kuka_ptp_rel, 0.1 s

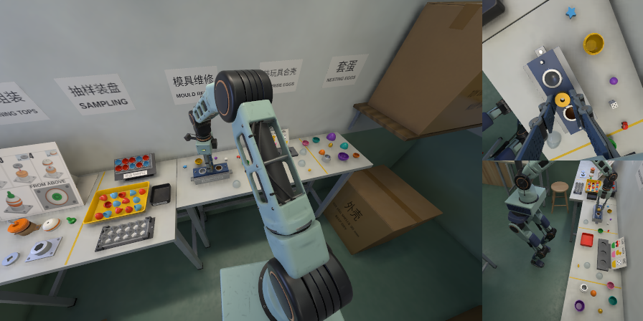R joints -14 47 9 83 -9 51 124, 572 195 878, -1 -1 -100, 99 -14 -1, 29. Torso joints 357. Base. Head -9 46. Camera 0 123 1494, 69 -10 -72, -15 -99 0

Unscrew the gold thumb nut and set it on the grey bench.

PTP_REL {A1 1.93, A2 0.28, A3 3.02, A4 0.21, A5 -2.88, A6 0.16, A7 -10.13}
GRIP(18.1)
